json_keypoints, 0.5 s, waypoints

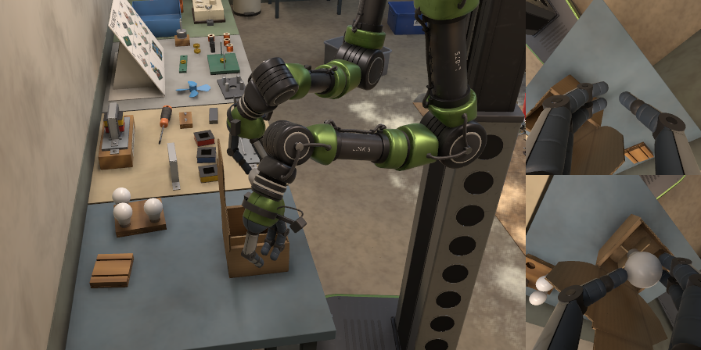R 396 106 1003, 3 11 -99, -85 52 3, 38, tips 0 8 136, 12 63 146, -12 63 146. L 342 352 973, 0 -3 -100, 59 81 -3, 14, tips 0 16 145, 12 -15 147, -12 -15 147. Base. Camera 303 1170 1734, 4 -82 -57, -100 -5 -1
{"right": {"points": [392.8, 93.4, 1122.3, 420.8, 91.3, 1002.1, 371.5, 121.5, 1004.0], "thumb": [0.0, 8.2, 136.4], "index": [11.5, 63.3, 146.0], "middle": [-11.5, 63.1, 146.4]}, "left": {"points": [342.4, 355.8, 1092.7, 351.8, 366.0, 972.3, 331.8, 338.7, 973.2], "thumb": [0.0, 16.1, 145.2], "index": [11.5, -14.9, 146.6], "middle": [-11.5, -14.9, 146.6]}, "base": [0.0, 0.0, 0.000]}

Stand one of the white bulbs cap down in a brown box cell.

{"right": {"points": [372.5, 155.2, 1113.7, 393.2, 153.3, 993.6, 357.5, 176.8, 994.7], "thumb": [0.0, 10.9, 134.0], "index": [11.5, 60.3, 146.5], "middle": [-11.5, 60.2, 146.5]}, "left": {"points": [338.1, 429.5, 1096.9, 349.1, 446.1, 977.3, 335.1, 414.5, 976.6], "thumb": [0.0, 16.6, 145.8], "index": [11.5, -14.6, 146.5], "middle": [-11.5, -14.6, 146.6]}, "base": [0.0, 0.1, 0.000]}
